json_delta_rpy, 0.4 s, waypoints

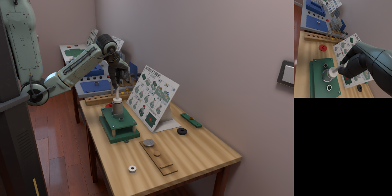R 395 -188 1021, 3 1 -100, 100 6 3, 2, tips 19 41 148, 21 70 150, 8 54 76, -13 52 67. Base. Camera -500 -677 1397, 86 31 -40, 35 -94 3

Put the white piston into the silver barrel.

{"arm": {"position": {"x": -0.5, "y": -0.1, "z": -28.6}, "rotation": {"roll": 0.0, "pitch": -0.1, "yaw": 0.0}, "grip": 0.00, "thumb": {"thumb_x": 1.2, "thumb_y": 10.4, "thumb_z": -3.0}, "index": {"index_x": 2.0, "index_y": -11.1, "index_z": -3.3}, "middle": {"middle_x": 0.0, "middle_y": 0.0, "middle_z": -0.2}, "ring": {"ring_x": 0.0, "ring_y": -0.7, "ring_z": 0.6}}, "base": {"forward": -0.2, "left": 0.0, "turn_left": 0.0}}
